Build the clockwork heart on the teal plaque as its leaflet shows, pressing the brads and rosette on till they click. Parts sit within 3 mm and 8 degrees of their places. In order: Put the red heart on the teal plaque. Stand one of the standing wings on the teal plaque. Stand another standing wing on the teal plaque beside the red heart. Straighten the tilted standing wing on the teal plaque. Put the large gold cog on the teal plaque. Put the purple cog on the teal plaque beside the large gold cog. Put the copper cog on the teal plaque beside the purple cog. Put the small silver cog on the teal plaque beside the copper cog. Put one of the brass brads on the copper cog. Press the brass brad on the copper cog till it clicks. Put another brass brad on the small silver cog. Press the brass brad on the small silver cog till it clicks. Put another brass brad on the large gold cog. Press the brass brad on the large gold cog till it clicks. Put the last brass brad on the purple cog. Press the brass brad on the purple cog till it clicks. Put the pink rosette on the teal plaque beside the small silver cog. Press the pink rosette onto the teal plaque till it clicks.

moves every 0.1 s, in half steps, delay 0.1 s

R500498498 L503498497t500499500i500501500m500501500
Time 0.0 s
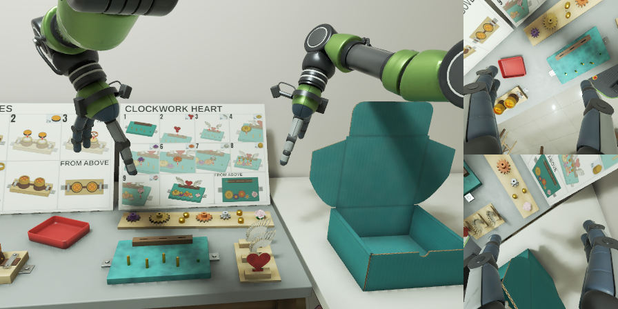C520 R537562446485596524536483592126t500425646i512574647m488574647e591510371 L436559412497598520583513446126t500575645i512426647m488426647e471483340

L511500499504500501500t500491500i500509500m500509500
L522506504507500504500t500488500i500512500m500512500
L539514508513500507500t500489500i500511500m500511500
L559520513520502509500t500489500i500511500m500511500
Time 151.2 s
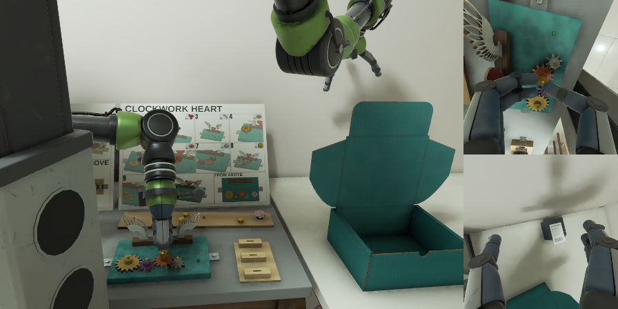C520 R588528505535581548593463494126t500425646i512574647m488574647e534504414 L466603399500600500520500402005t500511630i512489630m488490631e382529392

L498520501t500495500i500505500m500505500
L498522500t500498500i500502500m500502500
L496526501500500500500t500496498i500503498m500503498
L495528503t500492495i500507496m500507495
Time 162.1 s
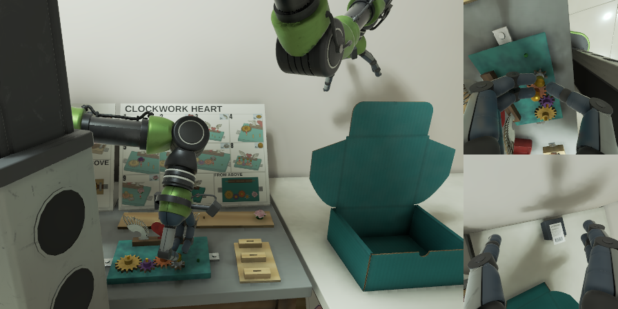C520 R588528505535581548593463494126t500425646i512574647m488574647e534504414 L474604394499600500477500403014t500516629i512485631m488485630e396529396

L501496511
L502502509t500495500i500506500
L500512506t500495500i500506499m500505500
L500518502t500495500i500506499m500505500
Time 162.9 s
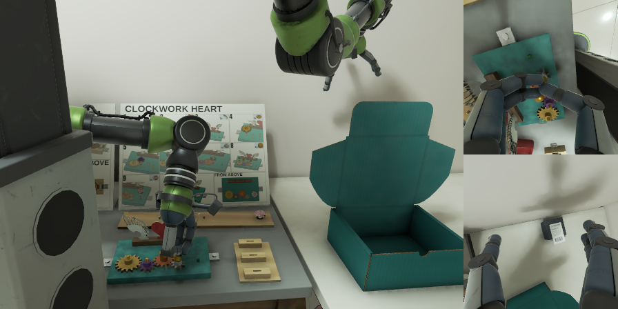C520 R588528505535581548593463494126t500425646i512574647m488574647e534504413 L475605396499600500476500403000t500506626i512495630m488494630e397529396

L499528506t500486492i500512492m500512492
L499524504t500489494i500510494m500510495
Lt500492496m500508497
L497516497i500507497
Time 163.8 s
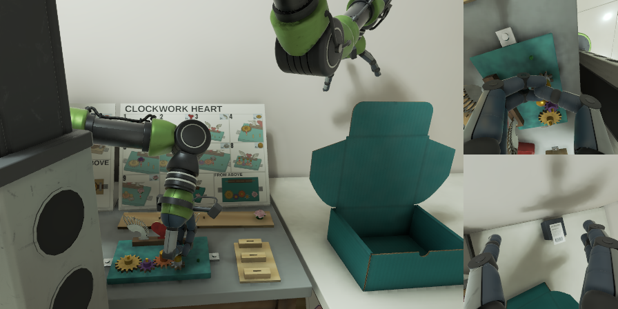C520 R588528506535581548593463494126t500425646i512574647m488574647e534504414 L475607397500600500476500403000t500500622i512499626m488499625e398529396

L500434502500496498500
L502404509503490497500i500508496
L503400528503478495500t500498499i500503498m500503498
L502416550505466497500t500508503i500494501m500494501
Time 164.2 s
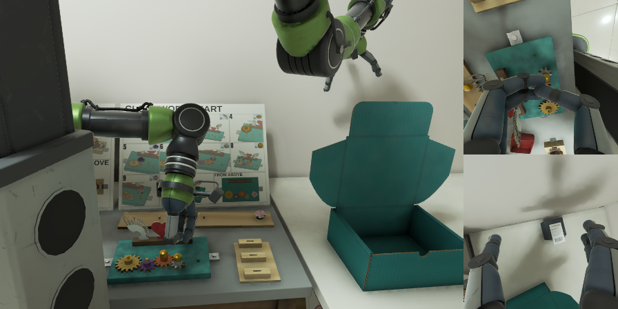C520 R589528505535581548593464494126t500425646i512574647m488574647e534504414 L475597397501600500479501402000t500500624i512499628m488498628e395529396

L499440570503458497500t500515506i500487503m500487503
L498460580502452499500t500515505i500487502m500487502
L495478585500450500500
L494488589500450500500
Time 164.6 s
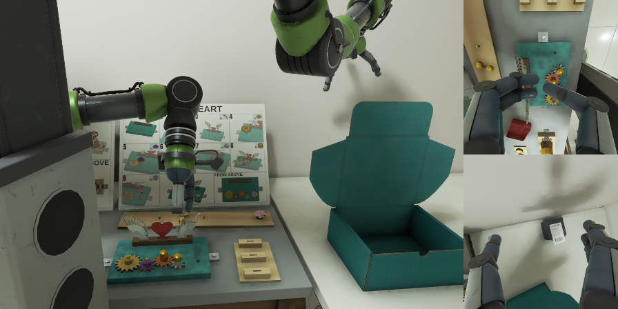C520 R588528506535581548593463494126t500425646i512574647m488574647e534504414 L476587410502600502506502400012t500515629i512486630m488486630e393529396

L491498591498452500500
L491506591500452500500
L491516593500452500500
L491522593500450500500
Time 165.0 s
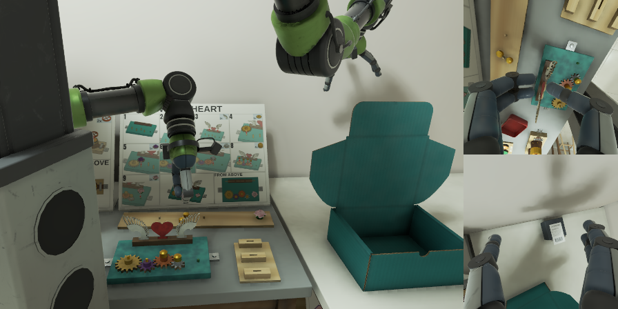C520 R588528505535581548593463494126t500425646i512574647m488574647e534504413 L475588423501600501529501404015t500516629i512484630m488484630e393529397

L491530593500450500500
L491536593500452502500
L490554588500454502500
L488570578498458501500
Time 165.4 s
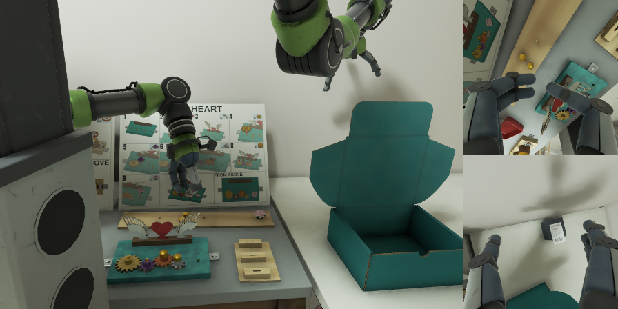C520 R588528505535581548593463494126t500425646i512574647m488574647e534504413 L474593438500600500553500415015t500516629i512484630m488484630e395529399

L488578555500470500500
L490572532500482500500
L492550514
L495528503
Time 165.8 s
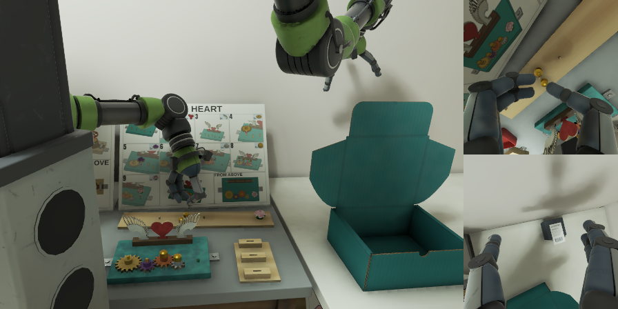C520 R588528506535581548593463494126t500425646i512574647m488574647e534504413 L472604447500600499566500425015t500516629i512484630m488484630e398528403

hold
hold
hold
hold
L498498500
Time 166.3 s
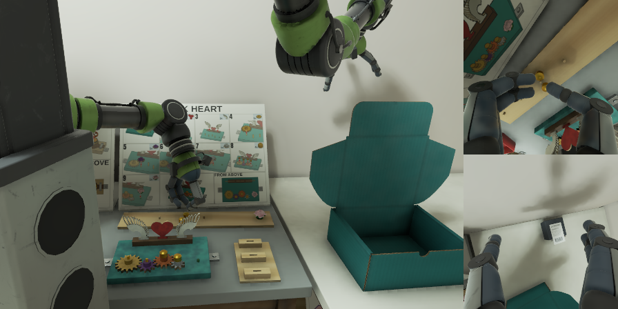C520 R588528505535581548593463494126t500425646i512574647m488574647e534504413 L472607447500600500567500426015t500516629i512484630m488484630e399528404

L498500500
L500504500500508498500
L500510500500516498500
L500516500502524499500
L500520500502524499500
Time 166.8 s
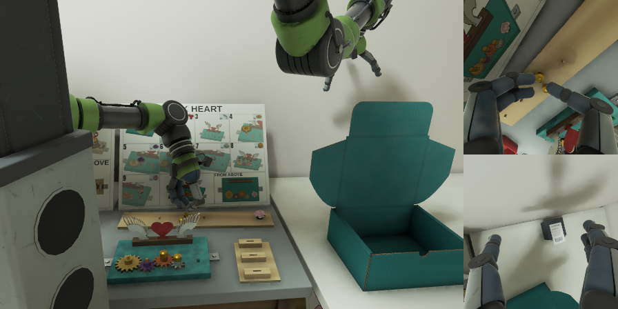C520 R588528505535581548593463494126t500425646i512574647m488574647e534504413 L473608447500600500563500422015t500516629i512484630m488484630e399528404

L500528498
L500532498500510500500
L499526498
hold
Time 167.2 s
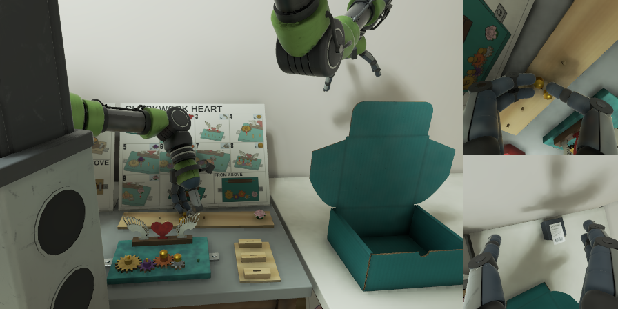C520 R588528506535581548593463494126t500425646i512574647m488574647e534504413 L473612447500600500556500417015t500516629i512484630m488484630e402527406

hold
hold
Lt500496500i500505500m500505500
L498500500
hold
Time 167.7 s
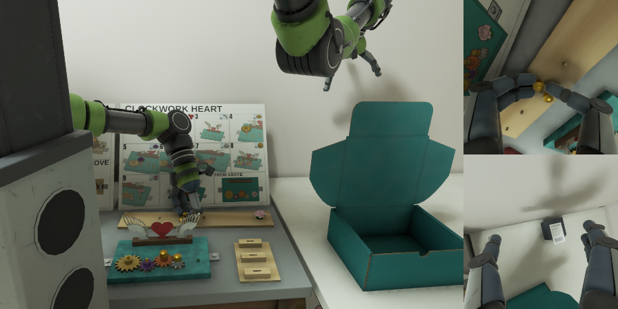C520 R588528505535581548593463494126t500425646i512574647m488574647e534504413 L473613447500600500555500417012t500515629i512486630m488486630e403527407

Lt500496500i500505500m500505500
Lt500500501i500501500m500501500
Lt500498499i500501499m500501499
hold
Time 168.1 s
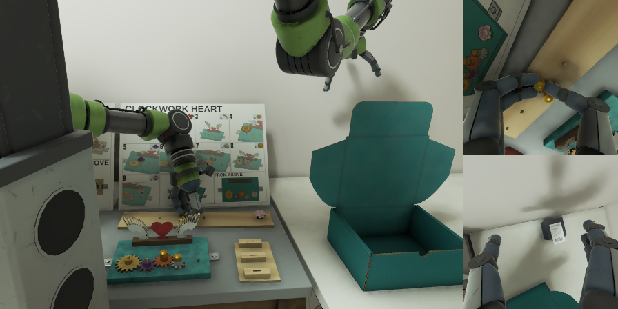C520 R588528505535581548593463494126t500425646i512574647m488574647e534504413 L473613447500600500555500417008t500513630i512489631m488489631e403527407

Lt500496498i500503498m500503498
Lm500503499
Lt500497499
hold
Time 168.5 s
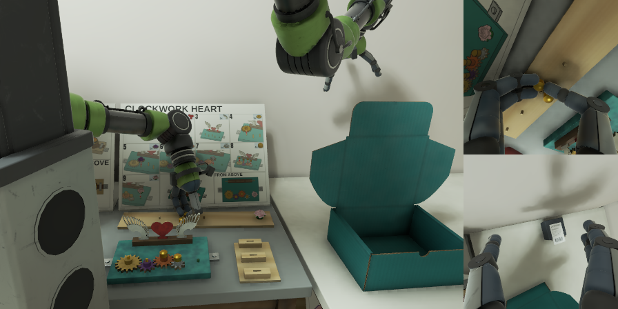C520 R588528506535581548593463494126t500425646i512574647m488574647e534504413 L473613447500600500555500417006t500513629i512489630m488489630e403527407

hold
L497474497
L496448493
L491418471500504498500
L481404444501510496500
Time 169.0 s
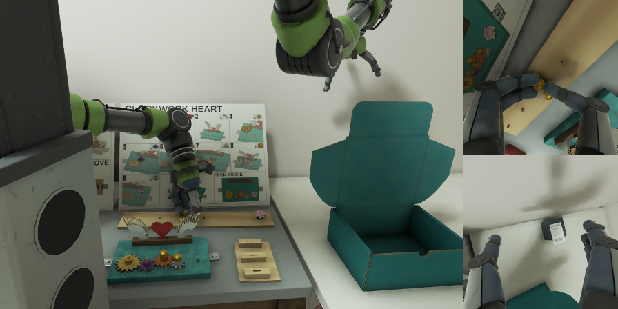C520 R588528506535581548593463494126t500425646i512574647m488574647e534504413 L473610447500600500555500417007t500513629i512489630m488489630e402528406

L471404412501516494500
L460414391503520495500
L456428375503524497500
L453440368500528498500
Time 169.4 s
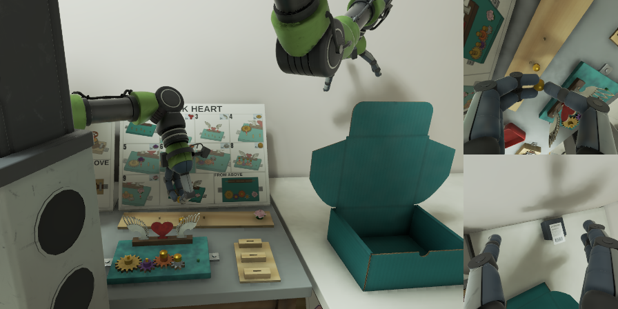C520 R588528505535581548593463494126t500425646i512574647m488574647e534504413 L470596436503600502550500413007t500513629i512489630m488489630e392529397

L455456362500532500500
L455472360498534500500
L449494361498534501500
L441516369495532503500
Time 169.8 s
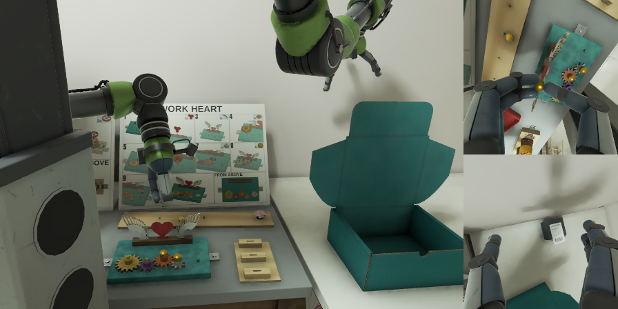C520 R588528505535581548593463494126t500425646i512574647m488574647e534504413 L463588415504600502535501406007t500513629i512489630m488489630e378528389

L434552394497524505500
L436580426497514505500i500502500
L449592456
L468584479499502504500
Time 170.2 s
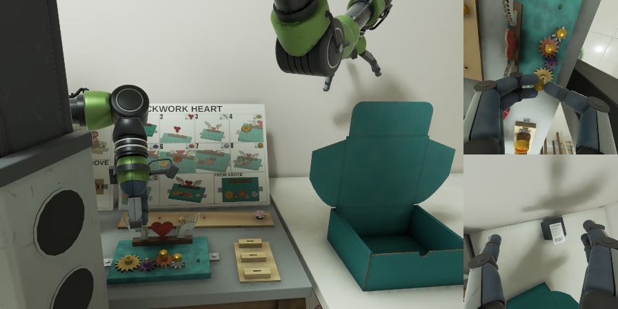C520 R588528505535581548593463494126t500425646i512574647m488574647e534504414 L453594397502600501521500402007t500513629i512489630m488489630e367526387

L484558492500500502500
hold
hold
hold
